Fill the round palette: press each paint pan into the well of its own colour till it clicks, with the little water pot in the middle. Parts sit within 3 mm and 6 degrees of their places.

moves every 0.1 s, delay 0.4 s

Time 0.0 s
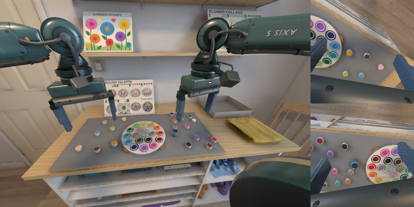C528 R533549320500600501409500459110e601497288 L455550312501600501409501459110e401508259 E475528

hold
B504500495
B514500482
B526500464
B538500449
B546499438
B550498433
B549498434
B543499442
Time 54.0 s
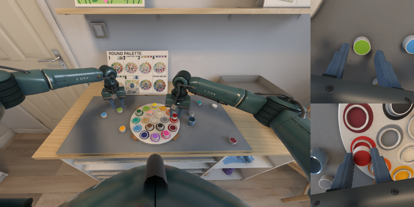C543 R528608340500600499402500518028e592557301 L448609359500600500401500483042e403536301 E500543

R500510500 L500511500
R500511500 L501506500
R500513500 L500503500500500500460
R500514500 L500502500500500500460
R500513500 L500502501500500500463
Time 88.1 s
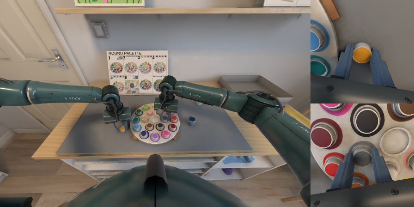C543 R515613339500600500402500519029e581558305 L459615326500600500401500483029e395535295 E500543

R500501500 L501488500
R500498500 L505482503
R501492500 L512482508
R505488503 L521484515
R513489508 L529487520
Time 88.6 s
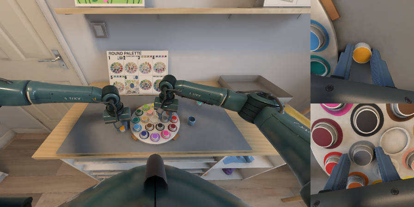C543 R515612339500600499402500518042e581558305 L459613326500600500401500483029e395534295 E500543

R522492514 L536490525e535495521
R532495519 L541493528e542496522
R539497523 L542496529
R543499526 L542499528
R545500527 L542500529
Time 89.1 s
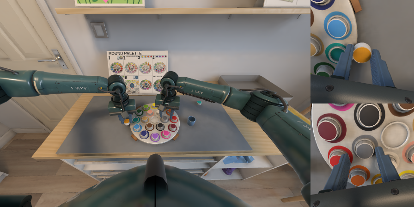C543 R519608341500600499402500518042e584555305 L470605332500600499401500483029e406531302 E500543

R546500528 L542501529
R546500528 L542501529
R546500528 L541502528
R545501527501500500500 L536504525
R544502527 L532505522
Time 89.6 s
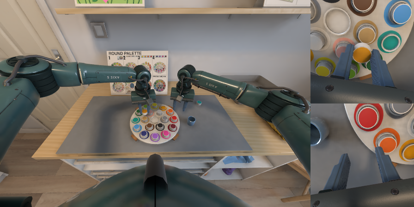C543 R540607354500600499402500518042e594553301 L492604347500600499401499483029e432534311 E500543

R539504524 L523505516
R533505520 L514504511502500500500
R524505515 L507503506
R515504510
R508503505
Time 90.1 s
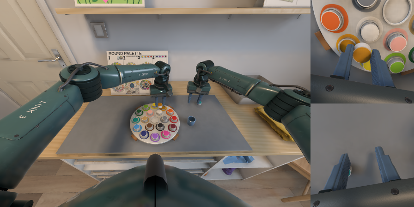C543 R565607368500600499402500518042e595551300 L512605360500600499401500483029e458540311 E500543

hold
hold
R500500500
hold
R500504500 L500503501
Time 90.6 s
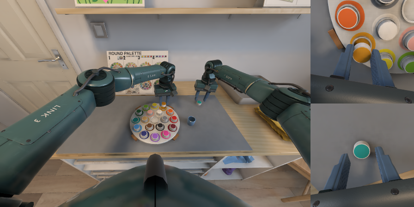C543 R574609374500600500402500518042e593551302 L514606362500600500401500483029e461541310 E500543

R500510500 L500509500
R500514500 L500513500
R500513500 L500512500
R500509500 L500511500
R500505500 L500513500
R500502500500500500460 L500512500
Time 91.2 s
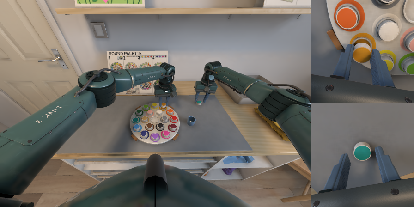C543 R574613374500600500402500518042e593552302 L514609362500600500401500483029e462543310 E500543

R500502501500500500460 L500513500
R500502501500500500464 L500509500
L500502500
L500498500
L500497500
